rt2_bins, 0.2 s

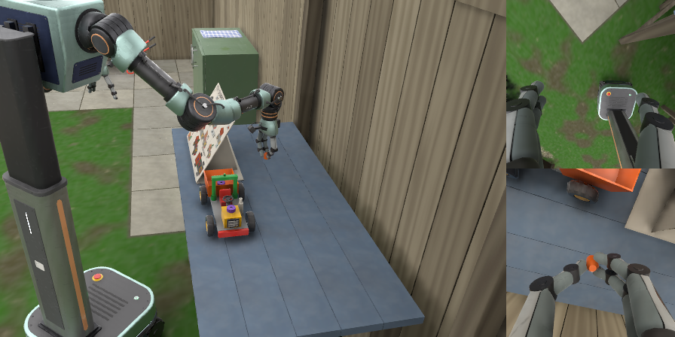R 467 -555 965, 0 1 -100, 47 88 0, 7, tips 0 -13 145, 12 12 146, -12 10 146. L 515 333 990, 0 0 -100, 0 -100 0, 126, tips 0 75 145, 12 -74 147, -12 -74 147. Base. Camera -863 -1235 1778, 75 42 -51, 50 -86 4

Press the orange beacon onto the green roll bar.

0 127 128 128 128 128 128 255 128 128 128 128 128 128 128 128 128 127 128 128 128 128 128 0 128 128 128 128 128 128 128 128 128 93 135 111
